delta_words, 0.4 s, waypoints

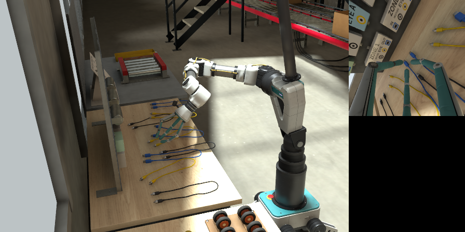R -127 885 1617, -72 67 -17, 65 74 16, 26, tips 0 -19 199, 17 9 200, -16 9 200. Base. Camera 986, -3 43 90, 100 7 0

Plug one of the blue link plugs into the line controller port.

R left 27 down 47 near 47 tipaway 0 close 1t500500500i500500500m500500500 B500500500
